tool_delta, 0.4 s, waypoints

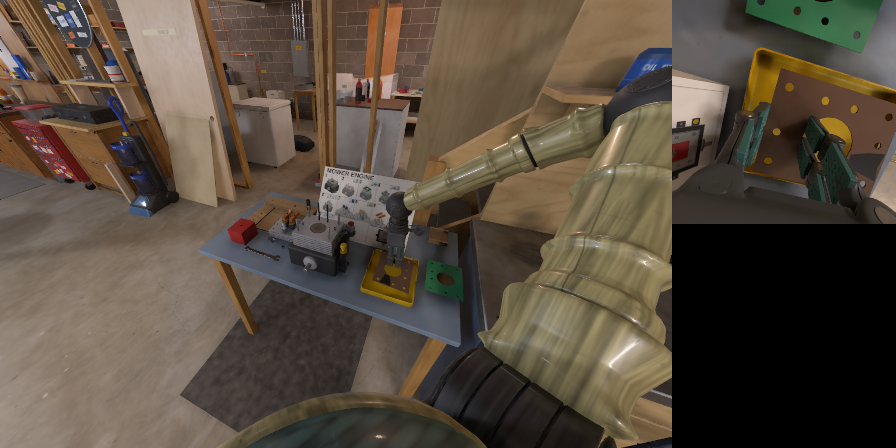R 223 618 584, 10 99 -3, -38 1 -93, 44. Base. Head -32 38. Camera 682, 0 62 79, 100 0 0

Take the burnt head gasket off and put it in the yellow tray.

R495502540500500500491 B500500500 E501500
